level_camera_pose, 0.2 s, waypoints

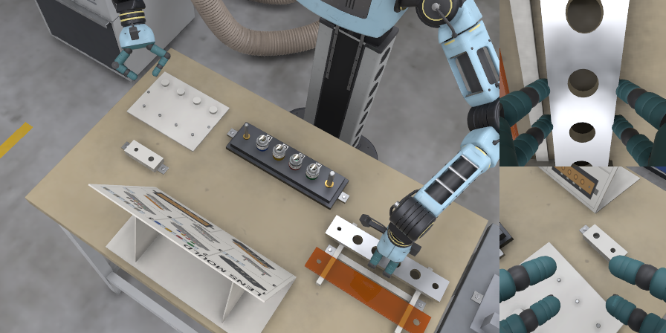R -250 1028 811, 17 67 -72, -97 0 -23, 37, tips 19 -26 111, 19 26 111, -19 26 111, -19 -26 111. L 325 1174 412, -1 100 0, 55 1 83, 50, tips 19 33 130, 19 -33 131, -19 -33 131, -19 33 131. Base. Camera 1201, 0 87 49, 100 -1 0
R438757453517567428403500477037t500500500i500500500m500500500r500500500 L581794353499600500555501583050t500500500i500500500m500500500r500500500 B500500500

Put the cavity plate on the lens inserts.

L581792353499600500555501583034t500471491i500542483m500542483r500458483
